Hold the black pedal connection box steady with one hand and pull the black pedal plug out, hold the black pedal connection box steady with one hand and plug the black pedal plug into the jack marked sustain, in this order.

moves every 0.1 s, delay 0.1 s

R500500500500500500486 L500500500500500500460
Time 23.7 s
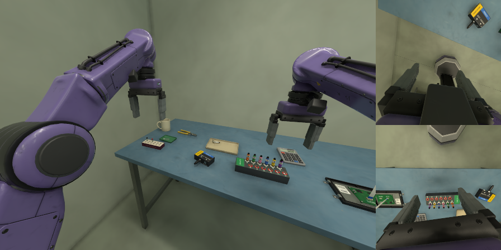C521 R580552339500600500403500523094e572527261 L466536359500600500597500477094e450527290

R496503504499507503500 L504504501502502499460
R490508510498518507500 L510510505505504497460
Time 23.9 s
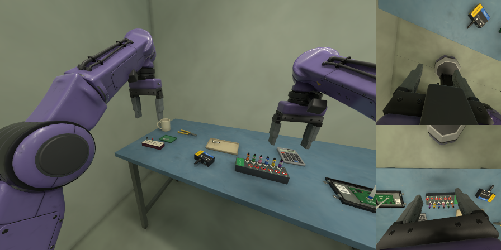C521 R580552339499600500403500524080e572527261 L466537359500600500597500476054e450526289

R481515518497528511500 L518518509508507495470
R473521527497533513500 L524526514511509494500
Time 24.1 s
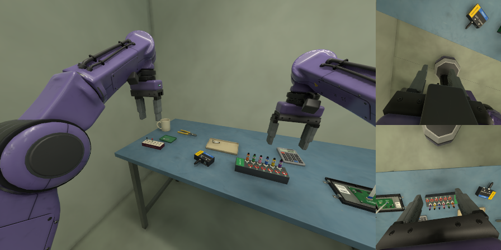C521 R577554341494600499407495537080e572529264 L469539360503600503596498474024e450524286

R468526533496535514500 L528532517512509494500
R465529536496536514500 L530535518512509494500
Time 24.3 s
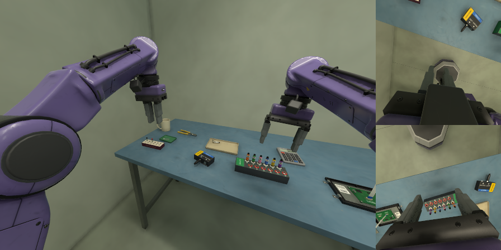C521 R572557346487599499417490554080e572534269 L473544362506599509595497469024e450522282

R465530537496536514500 L531536518512509494500
R465530537496536514500 L532536518512510494500
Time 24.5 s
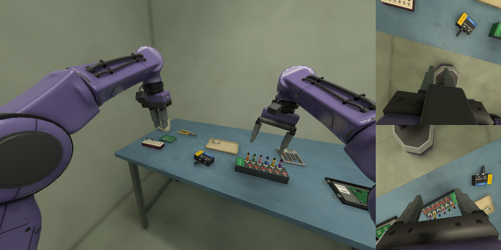C521 R568561350481598499426486566080e572536272 L476548364509599514594497465024e450521281

R465530538497536514500 L532536517512510494500
R465530538497537514500 L532537516511509494500
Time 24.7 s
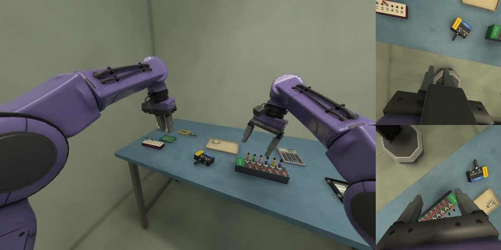C521 R561567357472596502447483583080e570544278 L483555368514597521591496458024e451520278

R466530538497537514500 L531537516511509493500
R467531538497537514500 L531538516511509493500
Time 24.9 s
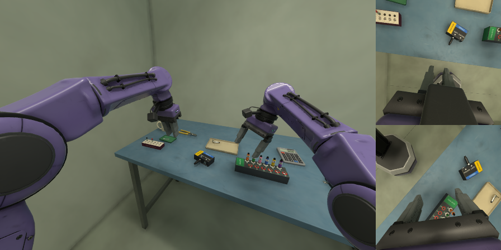C521 R555572363466594506466481592080e569547280 L488561371518595525589496454024e451520278

R468532538497536514500 L530538516511509493500
R469533538497536514500 L529539515511509493500
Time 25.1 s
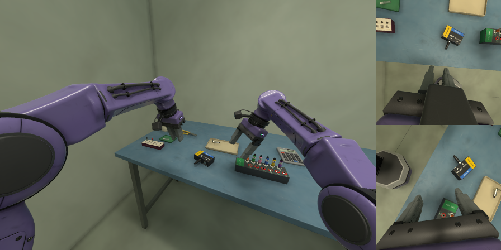C521 R550577369460591511486482597080e568550282 L492567373523593530586496449024e452520278

R470534538497536514500 L528540515511509493500
R471535537497537514500 L526541515511509493500
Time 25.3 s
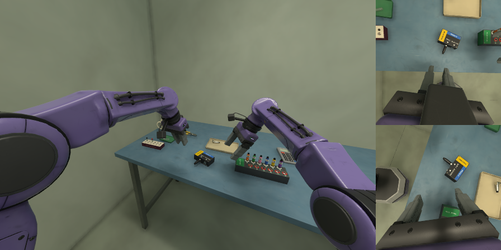C521 R545582374456588517507484598080e566552283 L497574376527590534583496445024e452520279

R474535534497537514500 L524539514511509493500
R478533531497537513500 L520537512511509494500
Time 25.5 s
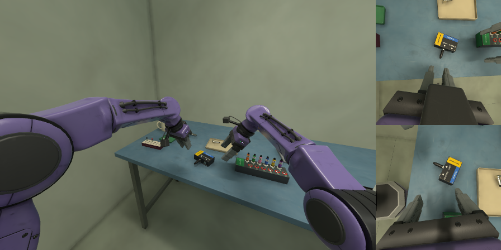C521 R540588380454585524528488595080e564552283 L501580378532587538580497440024e451521281

R483529525497537513500 L516531510511509494500
R488524519498537513500 L512525507511509494500
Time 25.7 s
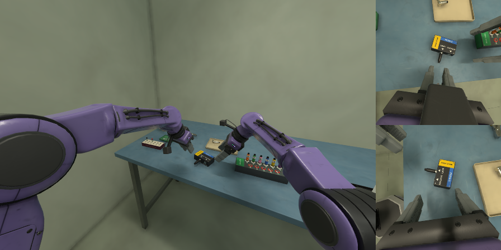C521 R538592383453583530543492590080e563552283 L503585380535584541578498437024e451522282

R493517513498530511500 L508517505509507494500
hold
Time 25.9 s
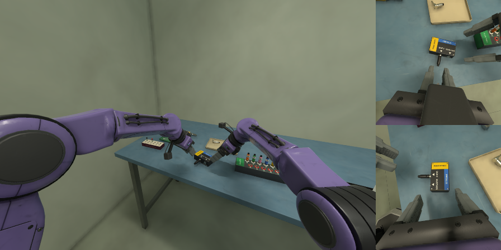C521 R535597387454580539563498577080e560549281 L505589381541580544574500432024e448523284

L502504501503502498500
hold
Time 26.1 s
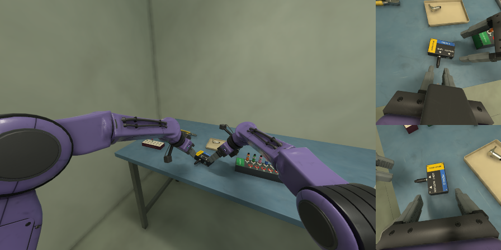C521 R535598388455579542568500573080e559548281 L506590382543578545573500431024e446523285

hold
hold
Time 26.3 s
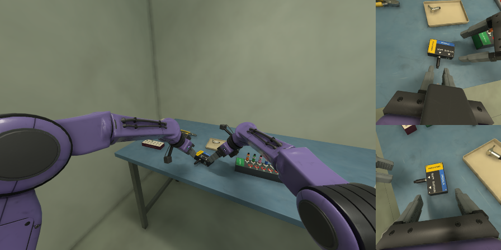C521 R535598388455579542569500573080e559548281 L506590382543578546572500431024e446523285

R495506503 L501506501
R491513507 L503514502
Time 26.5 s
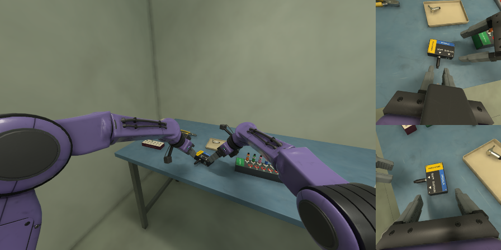C521 R535598388455579542569500573080e559548281 L506590382543578546572500431024e446523285

R488520510 L506523504
R488522511 L508529507
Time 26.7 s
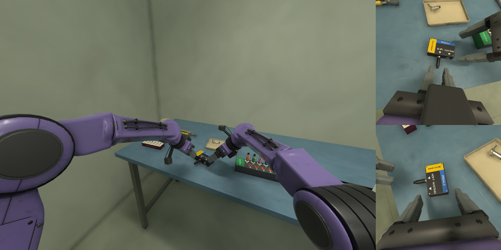C521 R534600389455579542569500573080e558550282 L506593382543578546572500431024e446523286

R490519509 L511532509
R493514506501500500485 L512532511
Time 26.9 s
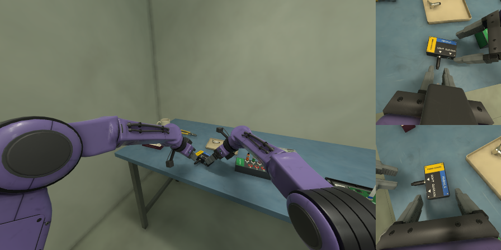C521 R531604391455579542569500573080e558555284 L508599384543578545572500431024e448526289

R496508504 L513531512
L513528512
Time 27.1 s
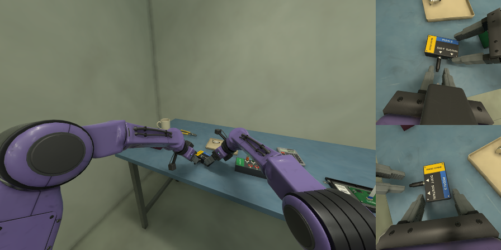C521 R530606392455579542569500573065e557556285 L510604386543578545572500431024e450528292

L511523511
L509517508
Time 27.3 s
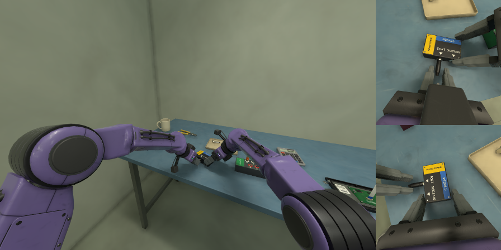C521 R530606392455579543569500573065e557556285 L512608388543578545572500431024e452531295

L505510505
L503505502
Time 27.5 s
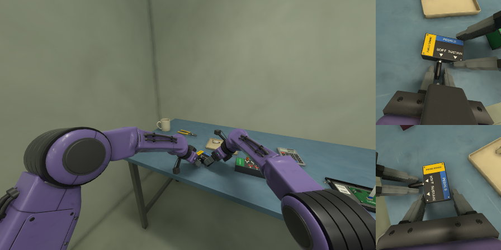C521 R530606392455579543569500573065e557556285 L513610389543578545572500431024e453533296

hold
R500500499500500500460 L501500500500499500476
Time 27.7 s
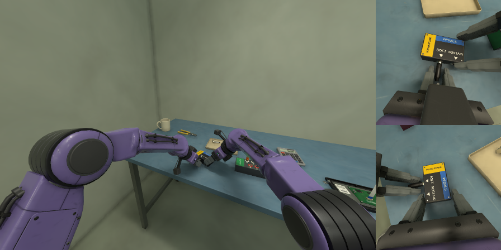C521 R530606392455579543569500573065e557556285 L513611389543578546572500431024e453533297

R500500500500500500460
R500500500500500500460
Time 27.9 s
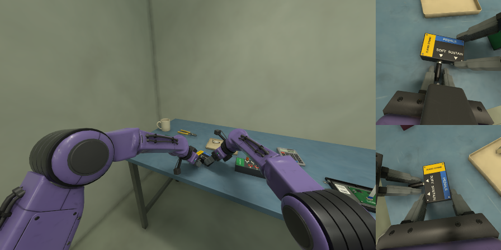C521 R530606392455579542569500573059e557556285 L513611389543578546573500431012e453533297

R500500500500500500490
R500500500500500500490
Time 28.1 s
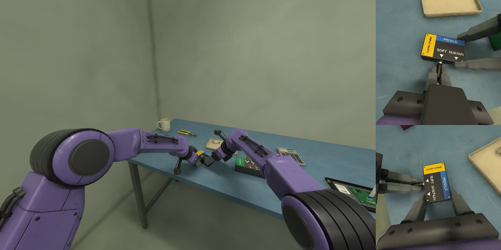C521 R530606392455579542568500573060e557556285 L513611389543578546573500432011e454533297

R500500500500500500490
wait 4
R501500501500502500500 L499500499
R502500502501503499500 L498500498500501500500
R503500503501505499500 L496500496499501500500
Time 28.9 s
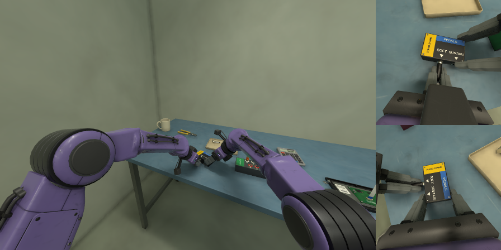C521 R530606392455579542569500573060e557556285 L513611389543578546573500432011e453533297

R504500504501505499500e500497498 L495500494
R504500505501505499500e501498498 L493500492
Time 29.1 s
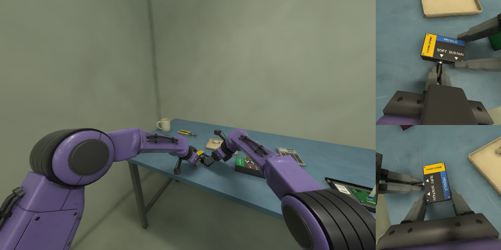C521 R530606392456579543569500572060e557556284 L513611389543578546573500432011e453533297

Re501499499 L492500491
R503500503501503499500 L492500491
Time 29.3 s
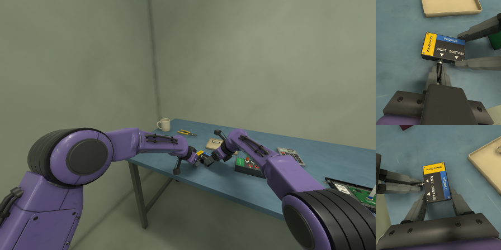C521 R530606392456579543569500572060e557556285 L513611388543578546573500431011e452533297

R502500502501501500500 L491500490
R501500501500500500500 L490500489500500500500
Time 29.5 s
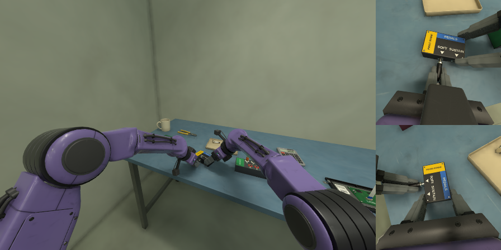C521 R530607392456579543569500572060e558556285 L511611387543578546573500431011e451531296

R500500500500499500500 L490500488
R499500500 L489500488
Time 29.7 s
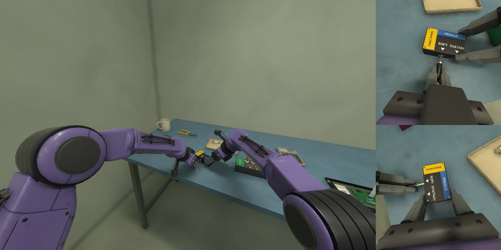C521 R531607392456579543570500572060e558556285 L510611385543578546573500431011e450530294

L489500487
L492500486
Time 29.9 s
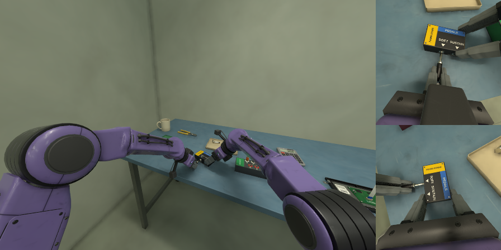C521 R530607392456579543569499572060e558556285 L508611383543578546573500431011e448529293

L498500486
L506500484
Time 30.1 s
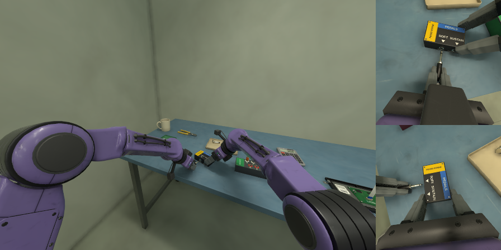C521 R530607392456579543569499572060e558556285 L507611381543578546573500432011e447528291

L513500482
L515500484
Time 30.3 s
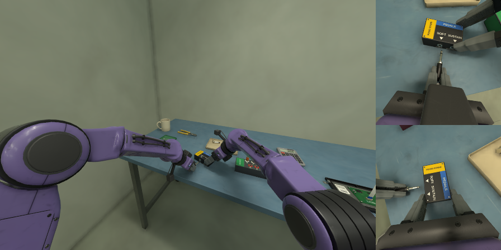C521 R530607392456579543569499572060e558556285 L507611380543578546573500432011e447527291

L513500489
L508500494
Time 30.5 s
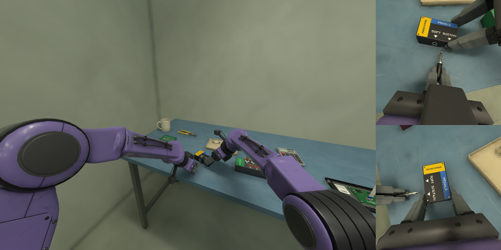C521 R530607392456579543569499572060e558556285 L510611376543578546573500432011e450526289

hold
hold
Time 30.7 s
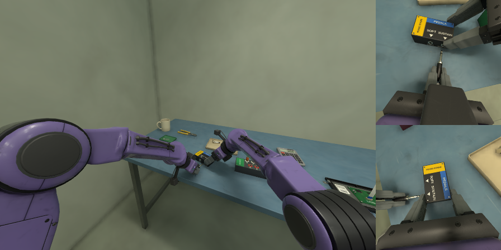C521 R530607392456579543569499572060e558556285 L512611375543578546573500432011e450526288

hold
L505500504
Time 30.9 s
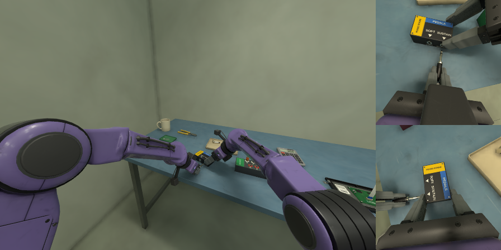C521 R530607392456579543569499572060e558556285 L512611375543578546573500432011e450526288

L509500508
L511500511
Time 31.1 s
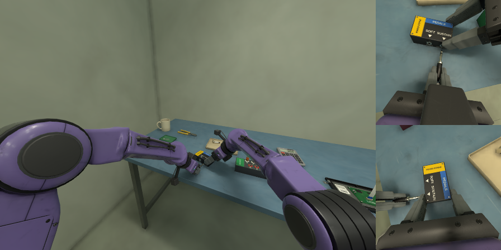C521 R530607392456579543569499572060e558556285 L513611376543578546573500432011e451526289

L510500510
R500500499500499501500 L509500510
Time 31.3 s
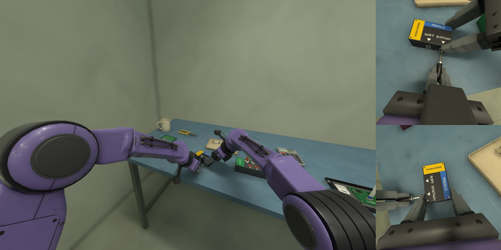C521 R530607392456579543569499572060e558556285 L514611378543578545573500431011e453527290

R499500498499499501500 L509500510
R498500498499498501500 L510500510
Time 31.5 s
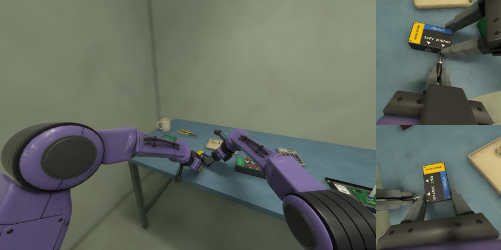C521 R530607392455579542569500573060e558556285 L516611379543578546573500432011e453528291

R497500497498498501500 L510500510501500499500
R496500496 L511500511
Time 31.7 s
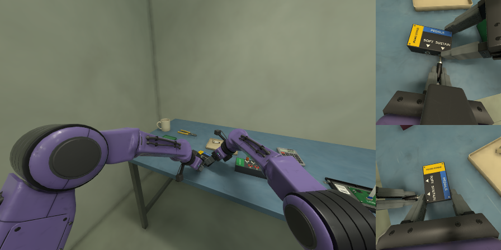C521 R530607392455579542568500573060e558557285 L517611381543578545573500431011e455529292

R496500496499498502500 L510500510
L509499510
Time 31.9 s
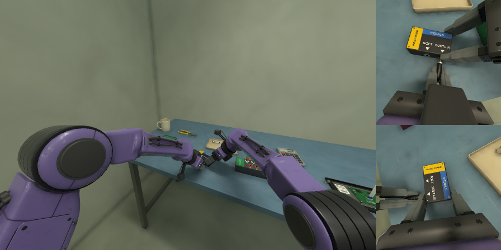C521 R531607392455579542569500573060e558556285 L518611382543578545573500431011e456530293

R494500496498497502500 L509499510
R495500496
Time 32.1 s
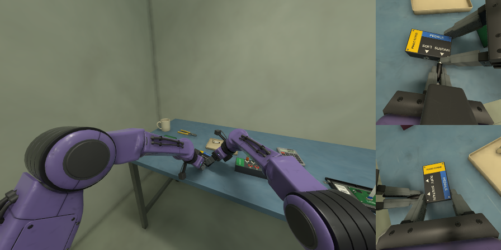C521 R530606392455579542568500573060e558556285 L519611383543578545573500431011e457531294

L505499505
hold
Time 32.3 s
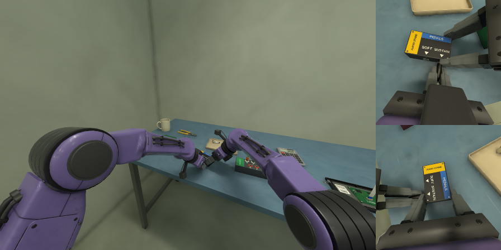C521 R531606392455579542568500573060e559557285 L520611383543578545573500431011e457531294

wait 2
R496500497499498501500 L502499502
R497500498500499501500 L500500501501500500500
R498500500500500500500 L499500500500500500500
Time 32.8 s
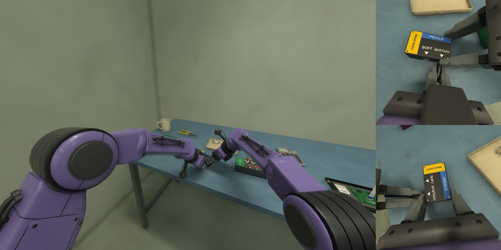C521 R530607392455579542568500573060e558557285 L520611383543578546573500431011e457531294

R499500501501501500500 L498500499
R500500501
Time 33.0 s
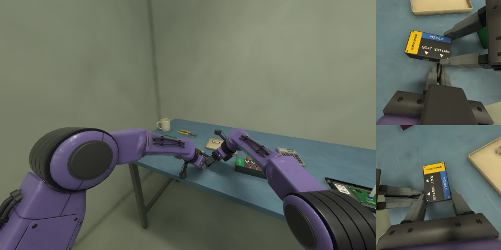C521 R530607392455579542568500573060e558556285 L520611383543578546573500431011e457531294

hold
hold
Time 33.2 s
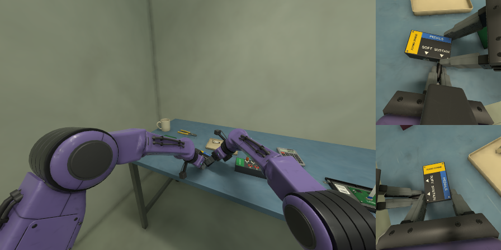C521 R530607392455579542569500573060e558556285 L519611383543578546573500431011e457531294

hold
R500500500 L500500499
R500500500500500500510 L500500500500500500510
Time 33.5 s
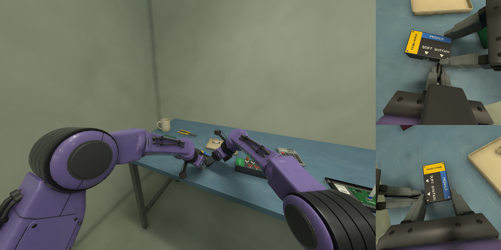C521 R530607392455579542569500573060e558556285 L519611383543578546573500431011e457531294

R499500500500500500505
hold
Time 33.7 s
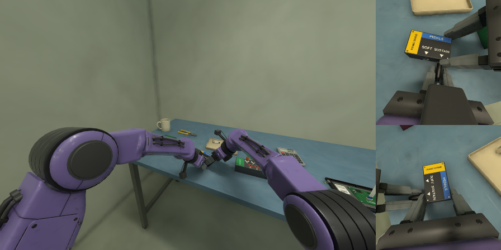C521 R530606392455579542569500573069e558556285 L520611383543578546573500431021e457531294

hold
R500498499 L499498499
